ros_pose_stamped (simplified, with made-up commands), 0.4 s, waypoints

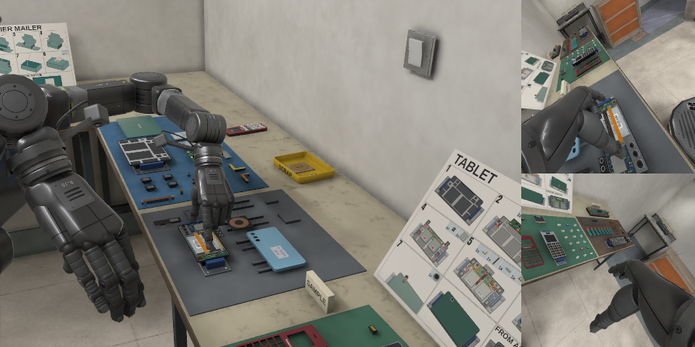R 431 -325 253, 0 0 -100, 88 -48 -1, 96, tips 15 -12 123, 21 106 124, 4 106 125, -13 107 122, -28 104 102. L 448 136 54, -15 -9 -98, -50 87 0, 71, tips 15 12 123, 15 -106 124, 7 -43 74, -10 -40 66, -22 -39 59. Base. Camera 675 -837 647, -10 90 -42, 99 11 2
right_pose: {position: {x: 0.4313, y: -0.3246, z: 0.2533}, orientation: {x: -0.861, y: -0.509, z: 0.001, w: 0.002}}
right_gripper: {position: 0.0960}
right_thumb: {thumb_x: 0.0149, thumb_y: -0.0120, thumb_z: 0.1231}
right_index: {index_x: 0.0211, index_y: 0.1056, index_z: 0.1242}
right_middle: {middle_x: 0.0039, middle_y: 0.1063, middle_z: 0.1253}
right_ring: {ring_x: -0.0125, ring_y: 0.1067, ring_z: 0.1216}
right_little: {little_x: -0.0281, little_y: 0.1044, little_z: 0.1022}
left_pose: {position: {x: 0.4482, y: 0.1362, z: 0.0545}, orientation: {x: 0.257, y: -0.962, z: 0.026, w: 0.087}}
left_gripper: {position: 0.0714}
left_thumb: {thumb_x: 0.0149, thumb_y: 0.0119, thumb_z: 0.1231}
left_index: {index_x: 0.0151, index_y: -0.1055, index_z: 0.1237}
left_middle: {middle_x: 0.0065, middle_y: -0.0433, middle_z: 0.0744}
left_ring: {ring_x: -0.0099, ring_y: -0.0401, ring_z: 0.0662}
left_little: {little_x: -0.0216, little_y: -0.0386, little_z: 0.0592}
base: {forward: 0.0000, left: 0.0000, turn_left: 0.000}

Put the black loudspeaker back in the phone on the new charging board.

right_pose: {position: {x: 0.4316, y: -0.3248, z: 0.2531}, orientation: {x: -0.861, y: -0.509, z: 0.001, w: 0.002}}
left_pose: {position: {x: 0.4309, y: 0.1553, z: 0.0523}, orientation: {x: 0.257, y: -0.963, z: 0.024, w: 0.078}}
left_gripper: {position: 0.0629}
left_thumb: {thumb_x: 0.0149, thumb_y: 0.0039, thumb_z: 0.1241}
left_index: {index_x: 0.0151, index_y: -0.0975, index_z: 0.1248}
left_middle: {middle_x: 0.0065, middle_y: -0.0442, middle_z: 0.0742}
left_ring: {ring_x: -0.0099, ring_y: -0.0402, ring_z: 0.0667}
left_little: {little_x: -0.0214, little_y: -0.0386, little_z: 0.0592}
base: {forward: 0.0000, left: 0.0001, turn_left: 0.000}
